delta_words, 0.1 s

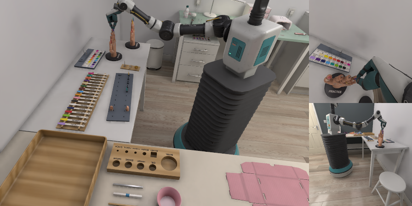R -243 514 1329, 1 100 3, -92 -1 38, 0, tips 15 41 124, 17 52 125, 7 45 63, -10 42 56, -22 42 51. Base. Camera 1516, 6 66 75, 100 -8 0

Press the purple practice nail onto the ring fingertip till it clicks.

R down 10 tipaway 0t505523490i504481492m500500499r500500500l501499500 B500500500
